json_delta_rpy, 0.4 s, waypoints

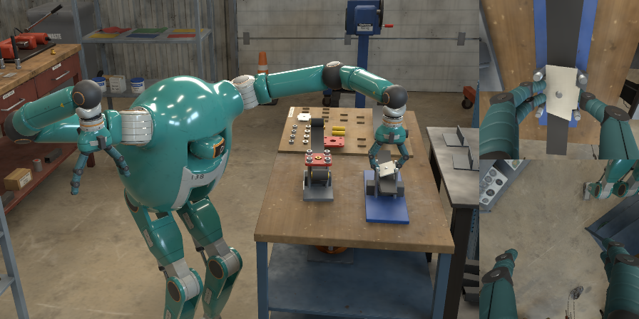R 269 -459 232, 0 0 -100, 0 100 0, 126, tips 0 -75 146, 12 74 147, -12 74 147. L 622 337 105, -4 -2 -100, 80 61 -4, 40, tips 0 29 145, 12 -28 146, -12 -28 146. Base. Camera 1523 -1088 886, -68 61 -41, 68 73 -4

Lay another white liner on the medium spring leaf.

{"right": {"position": {"x": -0.2, "y": -0.1, "z": -0.1}, "index": {"index_x": 0.0, "index_y": -0.1, "index_z": 0.0}}, "left": {"position": {"x": -0.3, "y": -0.3, "z": -0.1}, "rotation": {"roll": 0.4, "pitch": -0.5, "yaw": -0.1}, "grip": 0.52, "thumb": {"thumb_x": 0.0, "thumb_y": 13.7, "thumb_z": 0.0}, "index": {"index_x": 0.0, "index_y": -14.2, "index_z": 0.5}, "middle": {"middle_x": 0.0, "middle_y": -14.2, "middle_z": 0.5}}}
